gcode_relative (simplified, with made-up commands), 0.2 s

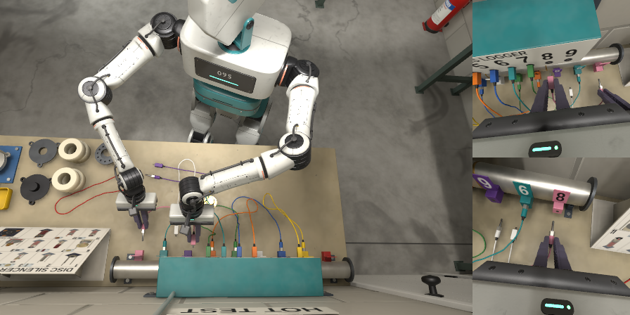R 653 -132 72, 45 16 -88, 33 -94 0, 13. L 640 75 215, 40 13 -90, 32 -95 0, 15. Base. Camera 672 141 1214, -33 -2 -94, -32 94 9

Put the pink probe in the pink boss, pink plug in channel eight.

T1 G91 G1 X5.2 Y2.0 Z-1.2 A0.0 B0.0 C0.0 S9.9
T2 G91 G1 X3.7 Y0.6 Z-0.8 A0.0 B0.0 C0.0 S12.0
